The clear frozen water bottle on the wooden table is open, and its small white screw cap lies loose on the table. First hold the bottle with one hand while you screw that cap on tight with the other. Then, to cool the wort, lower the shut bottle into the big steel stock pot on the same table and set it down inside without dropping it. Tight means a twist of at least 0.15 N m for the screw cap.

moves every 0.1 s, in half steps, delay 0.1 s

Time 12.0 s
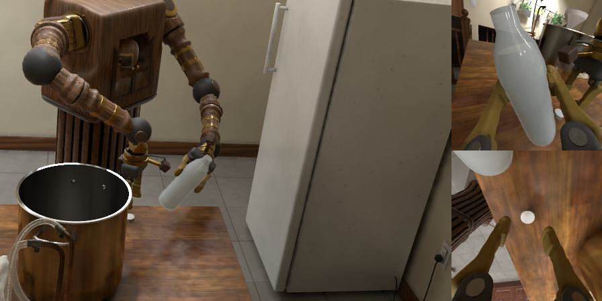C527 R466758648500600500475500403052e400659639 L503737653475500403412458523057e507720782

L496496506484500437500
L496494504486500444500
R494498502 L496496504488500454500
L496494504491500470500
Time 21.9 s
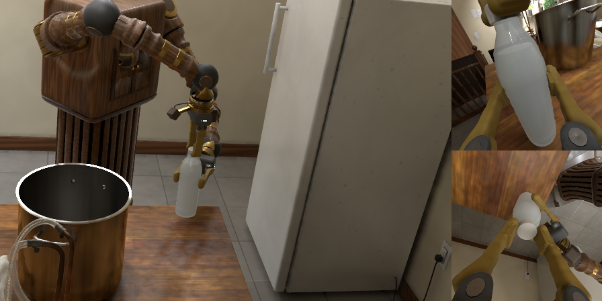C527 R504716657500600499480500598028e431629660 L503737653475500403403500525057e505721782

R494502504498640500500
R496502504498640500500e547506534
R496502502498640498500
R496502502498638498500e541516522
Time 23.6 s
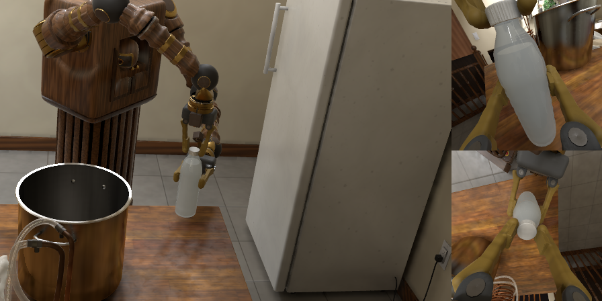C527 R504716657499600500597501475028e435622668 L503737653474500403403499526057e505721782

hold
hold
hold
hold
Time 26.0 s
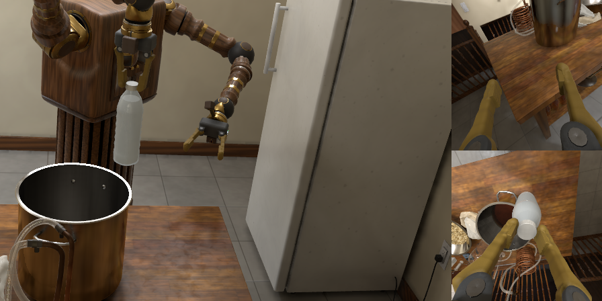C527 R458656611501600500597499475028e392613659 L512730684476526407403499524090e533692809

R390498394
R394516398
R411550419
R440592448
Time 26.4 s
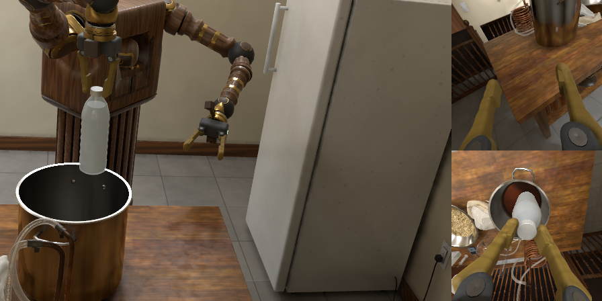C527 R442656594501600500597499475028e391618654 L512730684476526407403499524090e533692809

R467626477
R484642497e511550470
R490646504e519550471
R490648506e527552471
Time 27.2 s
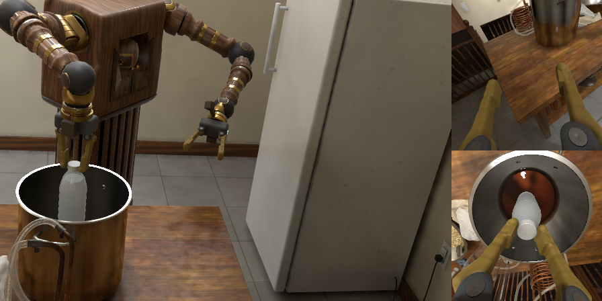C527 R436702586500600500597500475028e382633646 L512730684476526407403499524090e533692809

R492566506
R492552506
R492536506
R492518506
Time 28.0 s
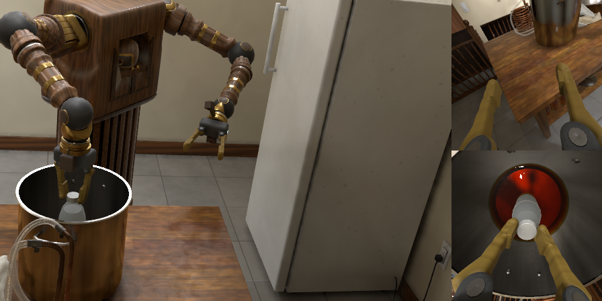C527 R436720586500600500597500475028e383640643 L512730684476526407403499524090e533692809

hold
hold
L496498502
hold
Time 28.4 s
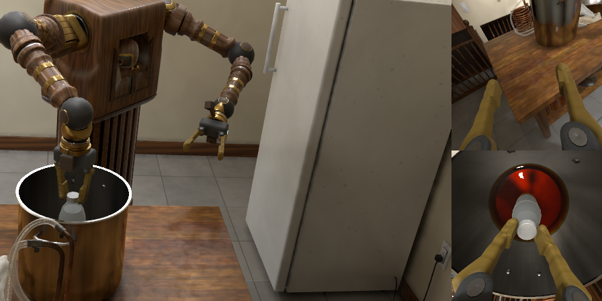C527 R436720586500600500597500475028e383640643 L512730684476526407403499524090e533692809

hold
R492496504 L496498502
R492500504
R492504506
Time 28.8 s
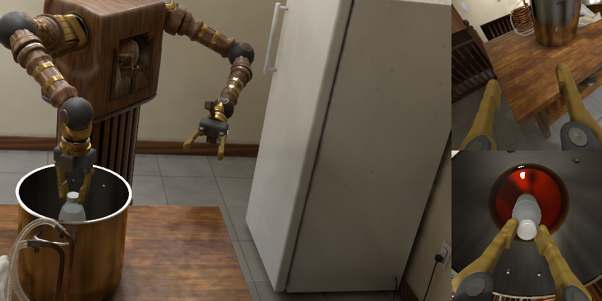C527 R436720586500600500597500475028e383640643 L512730684476526407403499524090e533692809

R492506506
R490508506
R492492504 L496496504
R490492504
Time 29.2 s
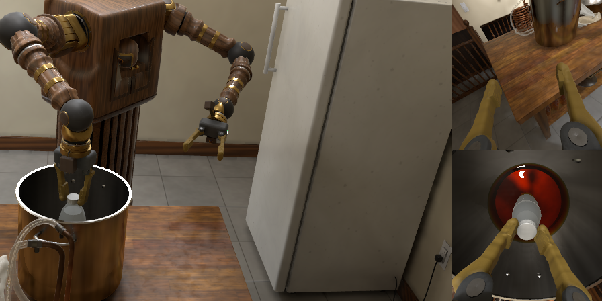C527 R436721586500600499597500475028e384640643 L512730684476526406403499524090e533692809

hold
hold
hold
hold
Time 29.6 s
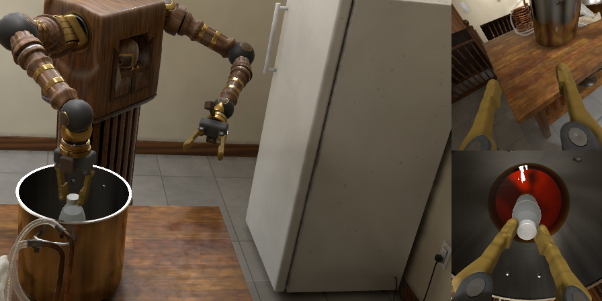C527 R436721586500600500597500475028e384640643 L512730684476526407403499524090e533692809

R492496504500502500527
hold
L496498502
hold
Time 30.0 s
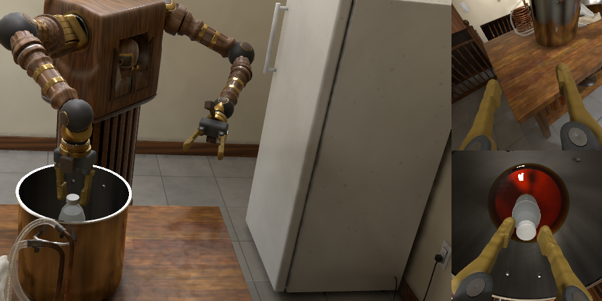C527 R436721586500600500597500474047e384640643 L512730684476526407403499524090e533692809

R490494504498500502506
R490478504
R492454506498500500511
R492422506496500500500
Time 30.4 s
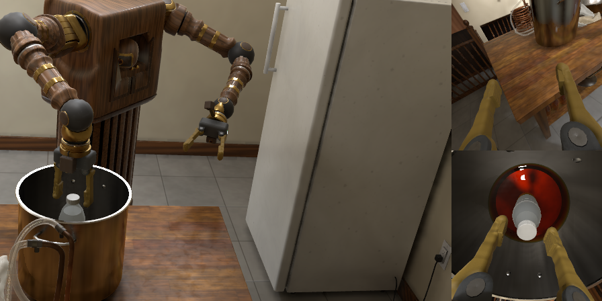C527 R436720586500600500597500474061e384640643 L512730684476526407403499524090e533692809

R492392504492500498509
R492374502484500495500
R492368500476502493504
R490384502472502493500
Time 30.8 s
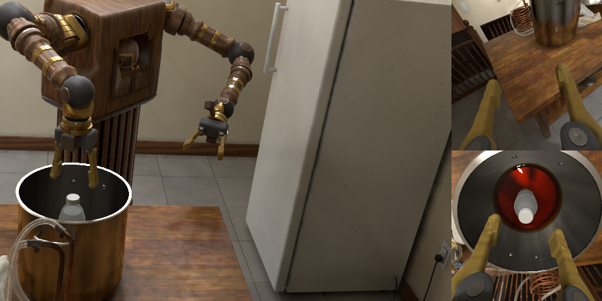C527 R436705586502600495597497475080e380634646 L512730684476526407403499524090e533692809

R490406502476502495500
R492440502484500497500
hold
hold
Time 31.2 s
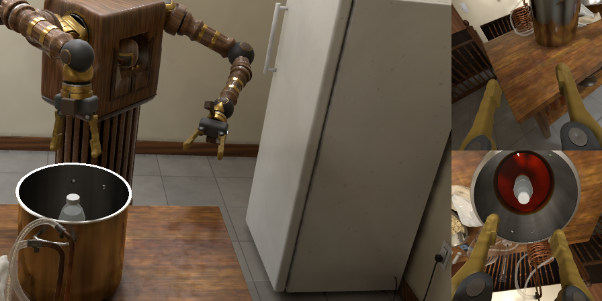C527 R436687586506598480596489476084e373627651 L512730685476526406403499524090e533692809

hold
hold
hold
hold
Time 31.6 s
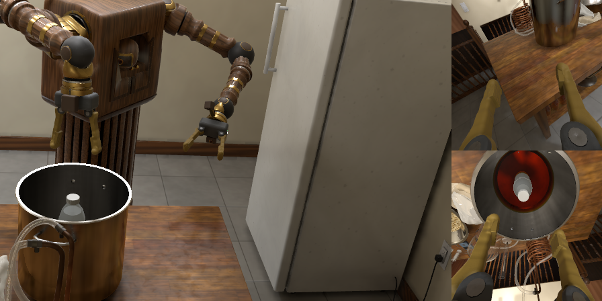C527 R436687586506598480596489476084e373627651 L512730684476526407403499524090e533692809

hold
R492498504
hold
hold
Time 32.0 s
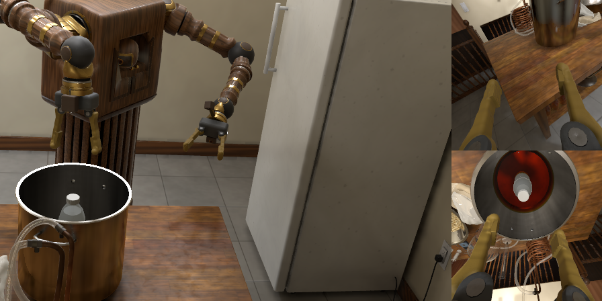C527 R436687586506598480596489476084e373627651 L512730684476526407403499524090e533692809

hold
hold
hold
hold
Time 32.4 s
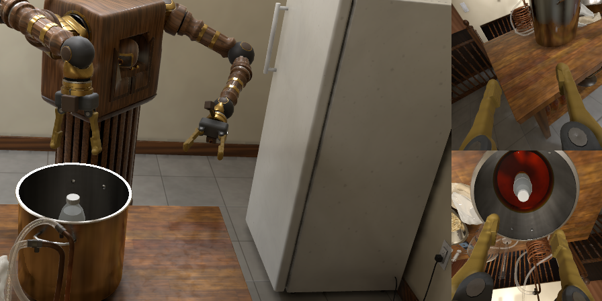C527 R436687586506598480596489476084e373627651 L512730685476526406403499524090e533692809

done
